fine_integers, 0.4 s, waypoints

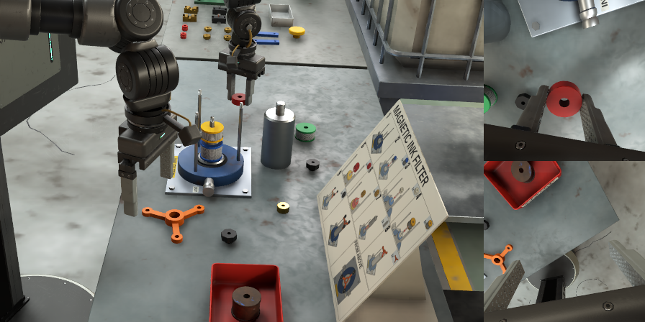R 563 -265 283, 0 0 -100, 0 -100 0, 110. L 443 431 108, 0 0 -100, -99 14 0, 41. Base. Camera 1039 -1116 947, -30 80 -53, 92 38 5
56302,-26542,28343,31407,-2,-16,11000,44328,43144,10798,-20593,23708,-76,4119,0,0,0

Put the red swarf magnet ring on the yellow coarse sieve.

56329,-26649,28302,31422,-2,-13,11000,44981,31832,24131,-20595,23693,-7,3147,-3,-3,-1
